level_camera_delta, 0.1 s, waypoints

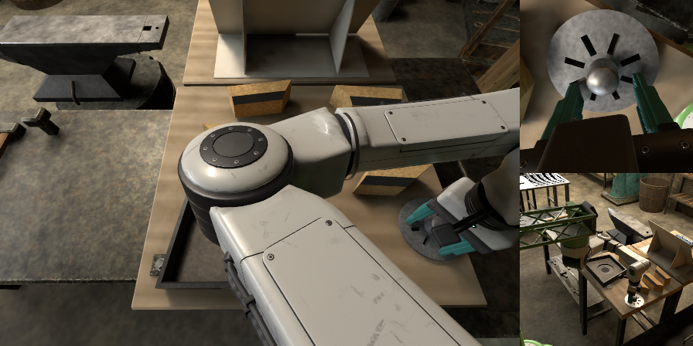R 310 439 112, -1 100 0, 59 0 -81, 60. Base. Head 6 62. Camera 1323, 0 88 47, 100 0 0

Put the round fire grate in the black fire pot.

R508500507500499500500 B501500500 E498496
